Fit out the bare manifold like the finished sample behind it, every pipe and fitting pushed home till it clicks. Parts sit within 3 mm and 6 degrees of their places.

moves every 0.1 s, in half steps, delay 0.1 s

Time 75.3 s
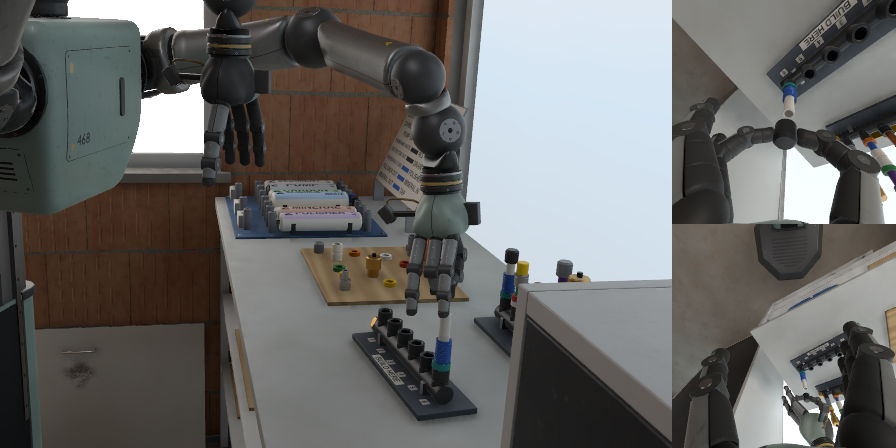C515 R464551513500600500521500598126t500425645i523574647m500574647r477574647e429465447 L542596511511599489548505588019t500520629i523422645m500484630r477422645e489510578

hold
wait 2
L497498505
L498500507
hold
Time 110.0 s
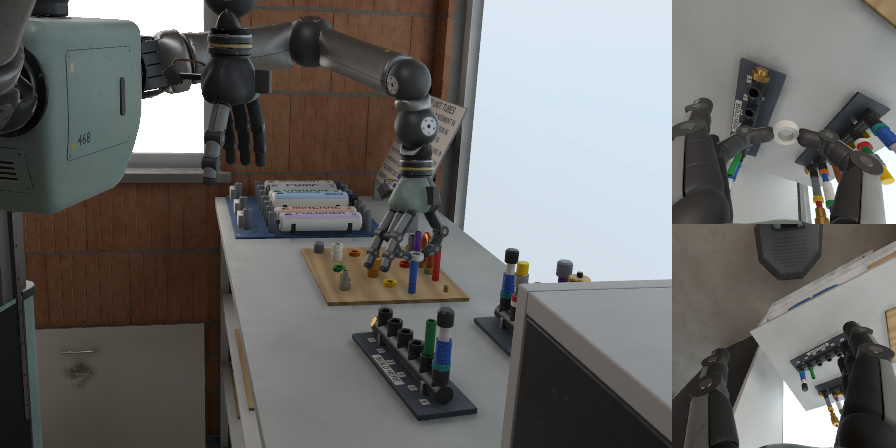C515 R464551514500600500521500598126t500425645i523574647m500574647r477574647e429465447 L538604568503599486586505551023t500523629i523416642m500482631r477415642e488513633

L500490391500522500500
L499494389499520498500
L501494388499518498500
L499496395500514500500
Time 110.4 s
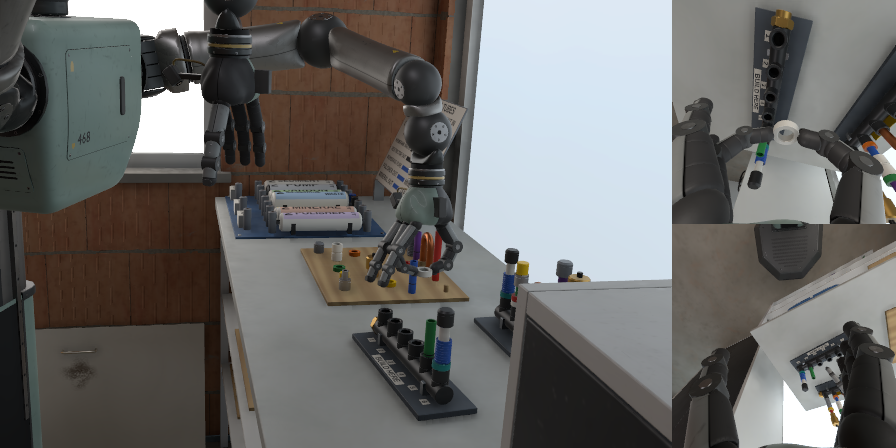C515 R464551514500600500521500598126t500425645i523574647m500574647r477574647e429465447 L538603544501599485593505537023t500523629i523416642m500482631r477415642e493513612

L498498399500514500500
L498502417499510498500
L499506433499508498500
L499508460
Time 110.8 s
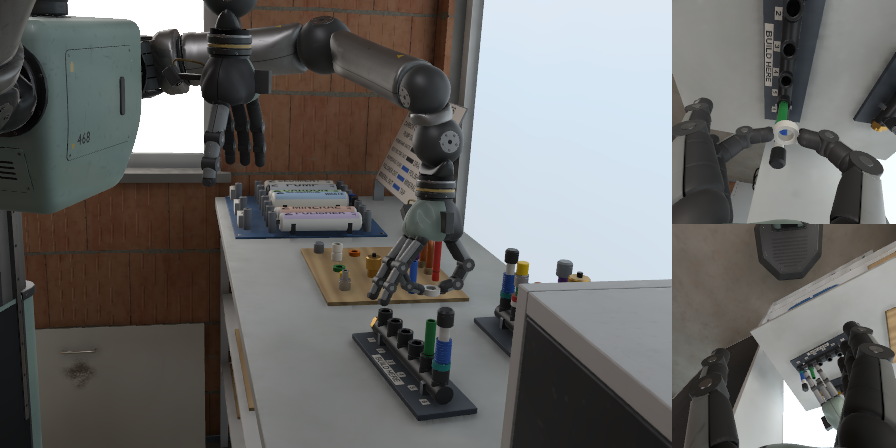C515 R464551513500600500521500598126t500425645i523574647m500574647r477574647e429465447 L539603525500599486596504529023t500523629i523416642m500482631r477415642e493514592

L498508482
L498504494
hold
hold
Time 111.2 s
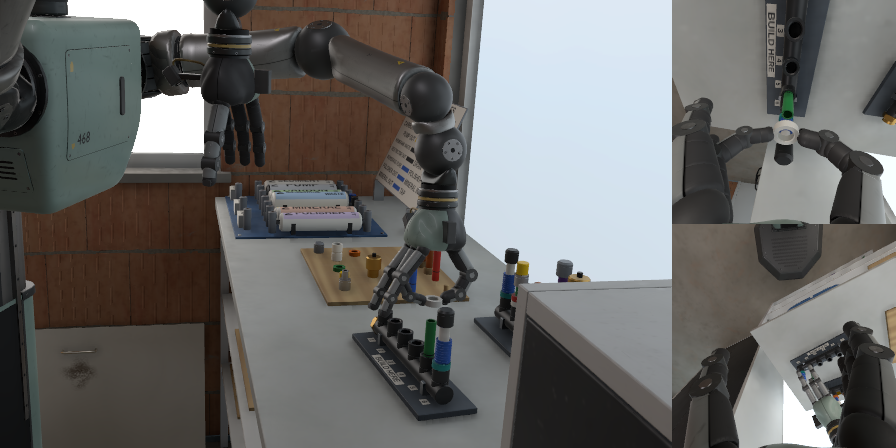C515 R464551513500600500521500598126t500425645i523574647m500574647r477574647e429465447 L539605522500599485596504529023t500523629i523416642m500482631r477415642e493515589

hold
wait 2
L497500503
L497500505
hold
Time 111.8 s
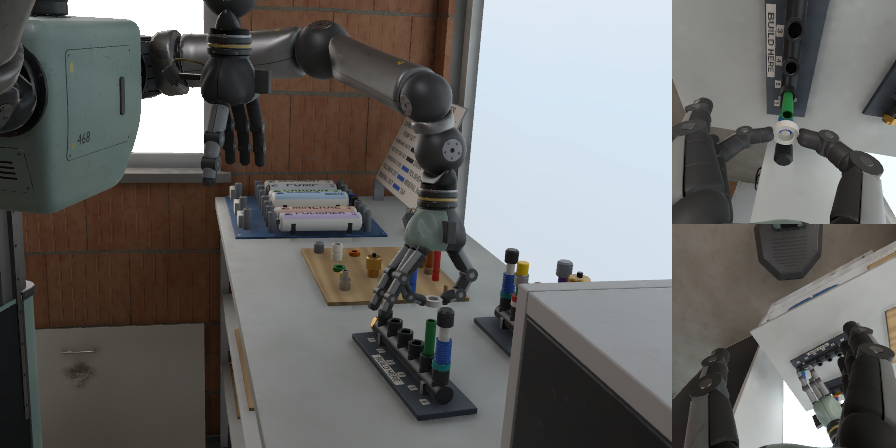C515 R464551513500600500521500598126t500425645i523574647m500574647r477574647e429465447 L539605522500599485596504529023t500523629i523416642m500482631r477415642e493515590

hold
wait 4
L498508501
L498518501502502499500
L496524501
